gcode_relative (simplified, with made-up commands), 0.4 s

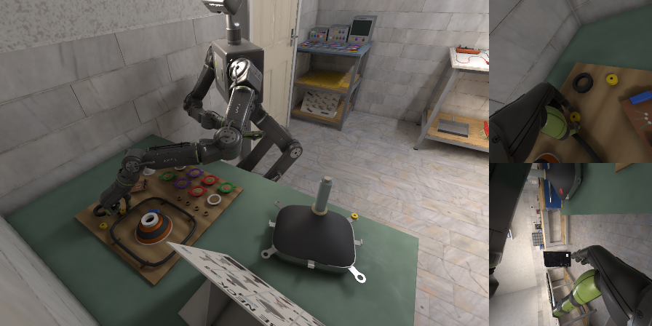R 15 257 173, -93 11 34, -12 80 -59, 96, tips 15 -12 123, 21 106 124, 4 106 125, -13 107 122, -28 104 102. L 598 441 30, 1 0 -100, -100 -10 -1, 10, tips 15 -26 125, 16 -58 126, 6 -44 74, -10 -40 66, -22 -39 59. Base. Camera 339 1089 650, -24 -75 -62, -95 32 -3

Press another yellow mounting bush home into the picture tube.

T2 G91 G1 X-5.4 Y1.2 Z29.2 A0.0 B0.0 C0.0 S0.0
T2 M100 (thumb) 1.5 -10.1 -3.0
T2 M100 (index) 2.1 8.8 -3.0
T2 M100 (middle) 0.0 -0.2 -4.3
T2 M100 (ring) 0.2 0.1 -4.9
T2 M100 (little) 1.0 -1.3 -3.5
